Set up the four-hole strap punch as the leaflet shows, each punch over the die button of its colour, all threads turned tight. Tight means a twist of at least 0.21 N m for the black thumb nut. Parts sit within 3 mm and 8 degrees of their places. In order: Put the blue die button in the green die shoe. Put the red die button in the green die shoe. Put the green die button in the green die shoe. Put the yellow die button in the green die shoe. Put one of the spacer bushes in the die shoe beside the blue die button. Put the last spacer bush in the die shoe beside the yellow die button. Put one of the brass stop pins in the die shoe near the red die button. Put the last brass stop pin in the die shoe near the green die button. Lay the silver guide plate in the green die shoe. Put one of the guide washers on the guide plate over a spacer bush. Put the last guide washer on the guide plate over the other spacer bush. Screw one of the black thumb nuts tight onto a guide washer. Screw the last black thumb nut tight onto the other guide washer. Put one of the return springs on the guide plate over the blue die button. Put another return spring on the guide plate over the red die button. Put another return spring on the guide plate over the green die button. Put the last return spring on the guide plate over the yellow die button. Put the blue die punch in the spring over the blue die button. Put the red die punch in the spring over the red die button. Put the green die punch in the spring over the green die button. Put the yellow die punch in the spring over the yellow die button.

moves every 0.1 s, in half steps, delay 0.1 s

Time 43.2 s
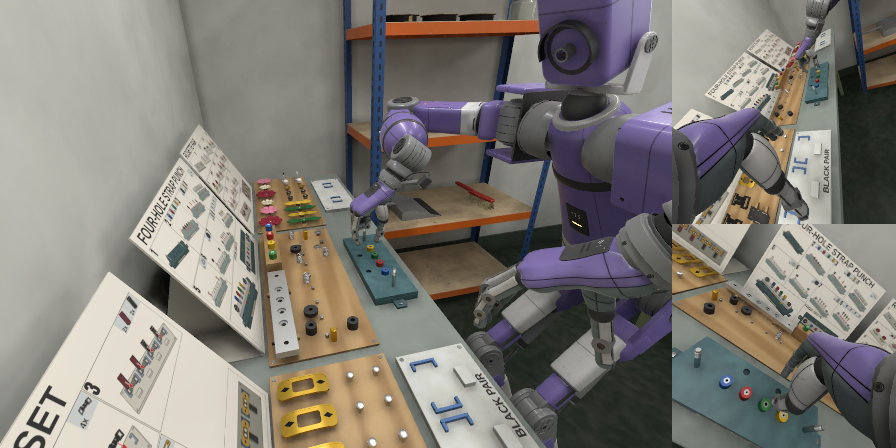C527 R517602429500600500403500476017t515525624i515569626m507544570r490541562e547543510 L558573324500600500575500433096t515512623i521394624m504394625r487393622e644545294

R481500397500502500500m500500502
R481500397r500500501
R479500395m500500502
R479500395m500500502
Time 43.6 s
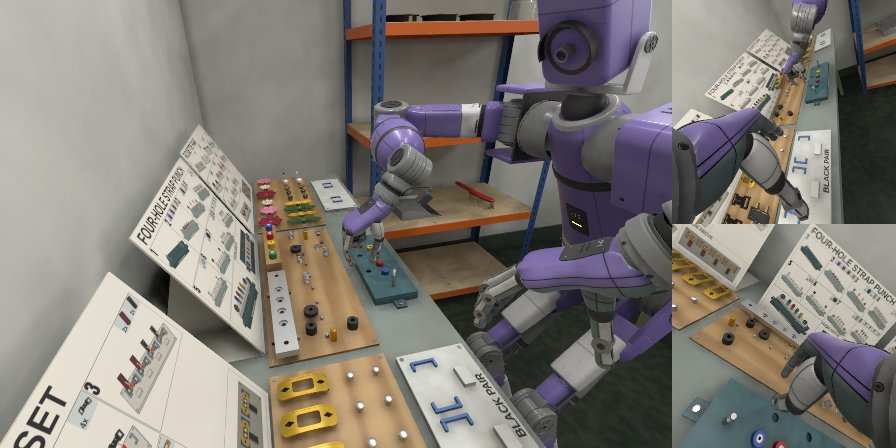C527 R512602407501600501403501477017t515525624i515569626m506544572r490540566e536544488 L558573324500600500575500433096t515512623i521394624m504394625r487393622e644545294

R480500401
R482500406
R484500422
R486500440
